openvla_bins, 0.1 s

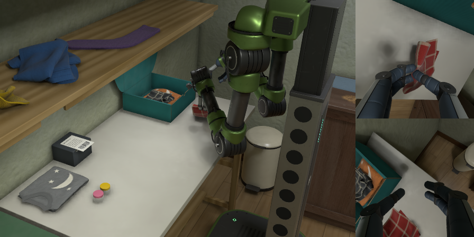R 196 -207 2223, -35 67 65, 91 9 40, 40, tips 0 -29 145, 12 28 147, -12 28 147. L 126 -54 2036, 3 76 65, 28 -63 73, 0, tips 0 4 141, 12 -6 145, -12 -7 144. Base. Camera 1040, 3 -87 -49

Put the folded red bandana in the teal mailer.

128 128 128 128 128 128 81 128 128 128 128 128 128 128 128 128 128 119 126 136 130 127 0 128 128 128 128 128 128 128 128 128 128 128 128
